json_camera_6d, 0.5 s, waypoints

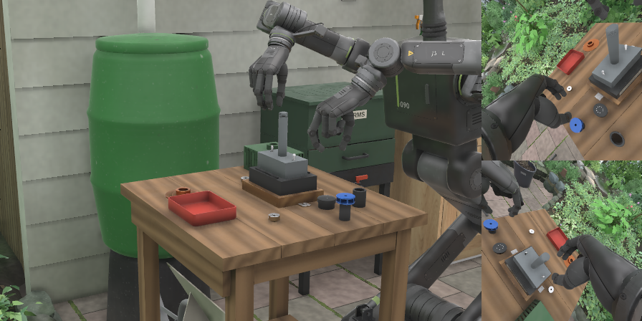R 79 -141 1655, 3 97 24, -58 21 -79, 38, tips 15 20 124, 24 73 125, 6 73 125, -10 40 66, -21 39 59. L 200 -35 1496, -3 95 30, 98 -2 19, 36, tips 15 -21 125, 24 -72 126, 6 -72 125, -10 -41 66, -21 -40 59. Base. Camera 519, 1 -97 -26
{"right": {"position": [0.079, -0.141, 1.655], "rotation": [0.817, 0.119, -0.564, -0.576, 0.212, -0.790], "gripper": 0.038, "thumb": [0.015, 0.020, 0.124], "index": [0.024, 0.073, 0.125], "middle": [0.006, 0.073, 0.125], "ring": [-0.010, 0.040, 0.066], "little": [-0.021, 0.039, 0.059]}, "left": {"position": [0.200, -0.035, 1.496], "rotation": [-0.189, -0.301, 0.935, 0.981, -0.025, 0.191], "gripper": 0.036, "thumb": [0.015, -0.021, 0.125], "index": [0.024, -0.072, 0.126], "middle": [0.006, -0.072, 0.125], "ring": [-0.010, -0.041, 0.066], "little": [-0.021, -0.040, 0.059]}, "base": [0.000, 0.000, 0.000]}

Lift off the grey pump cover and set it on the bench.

{"right": {"position": [0.103, -0.101, 1.637], "rotation": [0.817, 0.159, -0.554, -0.576, 0.212, -0.789], "gripper": 0.038, "thumb": [0.015, 0.020, 0.124], "index": [0.024, 0.073, 0.125], "middle": [0.006, 0.074, 0.125], "ring": [-0.010, 0.040, 0.066], "little": [-0.021, 0.040, 0.059]}, "left": {"position": [0.232, -0.062, 1.499], "rotation": [-0.088, -0.261, 0.961, 0.996, -0.018, 0.086], "gripper": 0.036, "thumb": [0.015, -0.021, 0.124], "index": [0.024, -0.072, 0.125], "middle": [0.006, -0.073, 0.125], "ring": [-0.010, -0.040, 0.065], "little": [-0.021, -0.039, 0.060]}, "base": [0.000, 0.000, 0.000]}
